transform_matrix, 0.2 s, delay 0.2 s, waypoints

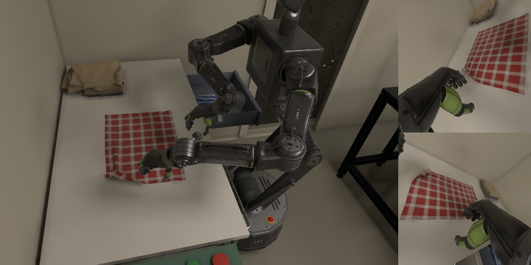R 379 120 938, 9 -6 -99, 82 -56 11, 54, tips 15 13 124, 21 81 125, 4 81 125, -13 82 122, -28 84 109. L 564 319 940, 5 -5 -100, -69 72 -7, 53, tips 14 -13 125, 21 -81 125, 4 -82 126, -13 -82 122, -28 -84 109. Base. Camera 632 1023 1759, -21 -72 -66, -97 22 6
right matrix: 0.565 0.821 0.086 0.379 0.825 -0.561 -0.064 0.120 -0.004 0.107 -0.994 0.938; gripper: 0.054; thumb: 0.015 0.013 0.124; index: 0.021 0.081 0.125; middle: 0.004 0.081 0.125; ring: -0.013 0.082 0.122; little: -0.028 0.084 0.109
left matrix: -0.718 -0.694 0.049 0.564 -0.696 0.716 -0.048 0.319 -0.002 -0.069 -0.998 0.940; gripper: 0.053; thumb: 0.014 -0.013 0.125; index: 0.021 -0.081 0.125; middle: 0.004 -0.082 0.126; ring: -0.013 -0.082 0.122; little: -0.028 -0.084 0.109
base: 0.000 0.000 0.000

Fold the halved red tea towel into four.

right matrix: 0.562 0.823 0.085 0.378 0.827 -0.558 -0.062 0.122 -0.004 0.105 -0.994 0.938; index: 0.021 0.080 0.125; middle: 0.004 0.080 0.125; ring: -0.013 0.081 0.122; little: -0.027 0.083 0.109
left matrix: -0.718 -0.694 0.048 0.564 -0.696 0.716 -0.050 0.320 0.000 -0.070 -0.998 0.940; gripper: 0.054; thumb: 0.015 -0.013 0.125; middle: 0.004 -0.080 0.126; little: -0.028 -0.082 0.109
base: 0.007 0.051 -0.158
